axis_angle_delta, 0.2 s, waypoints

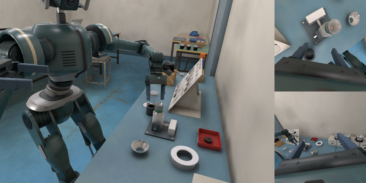R 336 -337 401, 77 63 -7, 63 -77 5, 110. L 415 234 136, 20 -29 -94, -52 -84 15, 80. Base. Camera 763 -585 566, -45 79 -41, 86 51 5

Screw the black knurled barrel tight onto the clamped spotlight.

right position: 0.0 0.0 0.0
left position: -3.1 3.7 -3.2; rotation: 0.50 0.55 0.67 21.6
base: 0.0 0.0 0.0
